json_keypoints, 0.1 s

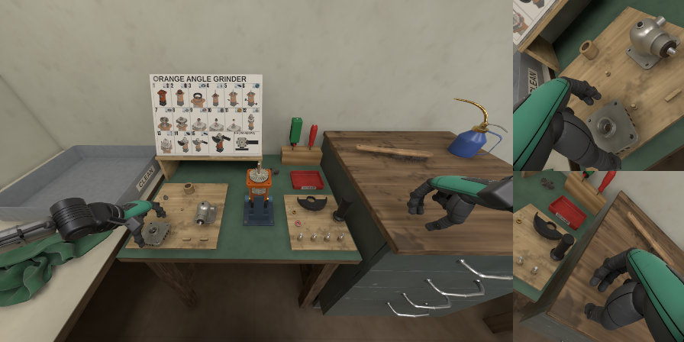R 377 -363 204, 0 0 -100, 100 3 0, 24, tips 15 27 125, 24 66 125, 6 66 126, -10 40 66, -22 39 59. L 453 324 41, 0 1 -100, -99 13 0, 86, tips 15 4 124, 24 -97 126, 6 -97 126, -10 -40 66, -22 -39 60. Base. Head 0 31. Camera 153 0 519, 77 0 -64, 0 -100 0
{"right": {"points": [376.8, -363.6, 323.8, 355.5, -363.8, 203.7, 399.2, -362.6, 203.9], "thumb": [14.9, 27.2, 124.6], "index": [23.7, 66.2, 125.4], "middle": [6.5, 65.7, 125.6], "ring": [-9.7, 40.1, 65.8], "little": [-21.5, 39.2, 59.4]}, "left": {"points": [452.6, 323.4, 161.0, 400.2, 330.9, 40.9, 505.5, 317.2, 41.1], "thumb": [14.5, 4.0, 124.4], "index": [23.7, -97.4, 125.6], "middle": [6.1, -97.0, 125.8], "ring": [-10.1, -40.5, 66.0], "little": [-21.6, -38.7, 59.6]}, "base": [0.0, 0.0, 0.000], "head": [0.000, 0.549]}

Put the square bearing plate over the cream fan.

{"right": {"points": [376.9, -363.6, 323.8, 355.7, -363.7, 203.7, 399.2, -362.5, 203.9], "thumb": [14.8, 27.3, 124.5], "index": [23.9, 66.2, 125.7], "middle": [6.5, 65.9, 125.7], "little": [-20.8, 39.0, 59.0]}, "left": {"points": [451.6, 325.3, 144.7, 399.4, 331.3, 24.6, 504.5, 318.6, 24.9], "thumb": [14.6, 3.9, 124.4], "index": [23.5, -96.8, 125.5], "middle": [6.1, -97.2, 125.8], "ring": [-10.2, -40.6, 65.3], "little": [-21.2, -39.2, 59.2]}}
